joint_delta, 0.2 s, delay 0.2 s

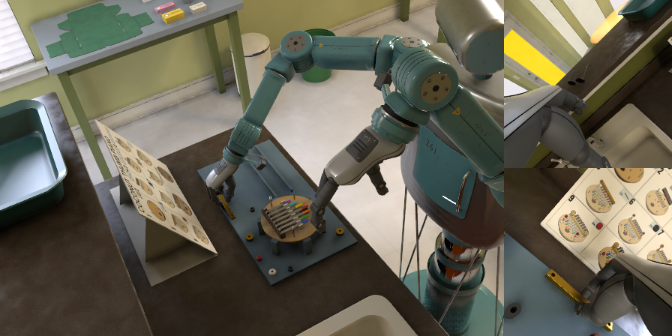R joints 98 51 -118 82 63 -36 54, 604 -346 25, 1 0 -100, 100 -4 1, 1, tips 15 35 123, 16 59 126, 6 44 72. L joints 127 20 -56 45 63 -108 19, 564 240 524, 0 0 -100, -100 0 0, 96, tips 15 12 123, 21 -106 124, 4 -106 125. Torso joints 353. Base. Camera 876 701 1137, -25 -69 -68, -89 44 -13

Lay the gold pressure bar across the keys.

R545520516546527444481499t501507499i502491497m500500495 L500501500501500500500500 B500500500
